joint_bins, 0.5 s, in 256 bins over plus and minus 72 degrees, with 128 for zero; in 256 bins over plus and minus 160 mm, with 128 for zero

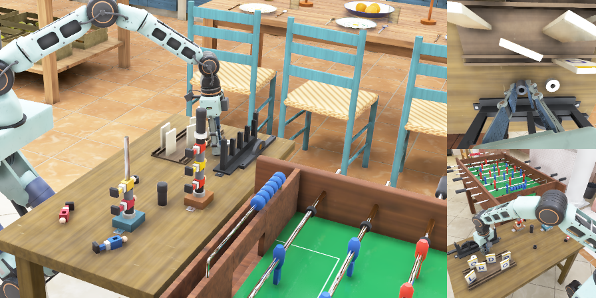R joints -37 55 -10 68 7 50 18, 600 336 29, 13 2 -99, -18 98 0, 23. Torso joints 256. Base. Camera 1251 -1414 931, -30 85 -44, 93 36 4

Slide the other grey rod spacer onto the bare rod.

128 128 128 128 128 128 128 0 128 128 128 128
